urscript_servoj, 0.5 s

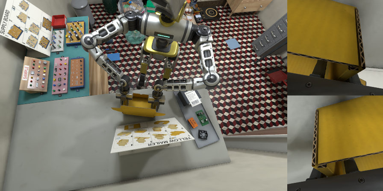R joints 95 41 -118 107 51 -52 78, 520 -162 26, 52 6 -85, -12 99 0, 28. L joints 86 21 -108 101 49 -74 99, 501 57 26, 53 7 -85, -13 99 0, 28. Torso joints 404. Base. Camera 722 1 935, -32 -5 -95, -23 97 3
servoj([1.6523, 0.7133, -2.0676, 1.8631, 0.8909, -0.9159, 1.3599]) # right
rq_move(190) # right
servoj([1.5079, 0.3644, -1.8821, 1.7678, 0.8564, -1.2996, 1.7322]) # left
rq_move(190) # left
set_torso([0.404])
set_base([0.000, 0.000, 0.0000])

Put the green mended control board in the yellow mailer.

servoj([1.8239, 0.7434, -1.9968, 1.8719, 1.3406, -1.0754, 1.0706]) # right
servoj([1.6127, 0.4223, -1.7278, 1.8114, 1.2068, -1.4142, 1.5670]) # left
rq_move(183) # left
